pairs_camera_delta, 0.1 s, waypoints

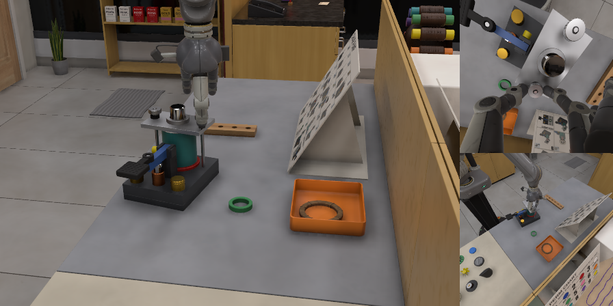R -65 -91 1256, 1 90 44, -8 -44 89, 27, tips 0 -28 176, 30 125 157, 0 23 178, -30 121 160. Base. Camera 625, -2 -91 -42

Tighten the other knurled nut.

position x=+0 y=+0 z=+0 rotation rx=-0.1 ry=+0.7 rz=-0.2 grip=-18 thumb thumb_x=+0 thumb_y=+22 thumb_z=-8 index index_x=+0 index_y=-9 index_z=+7 middle middle_x=+0 middle_y=-28 middle_z=-13 ring ring_x=+0 ring_y=-7 ring_z=+6 | base forward=+0 left=+0 turn_left=+0.0
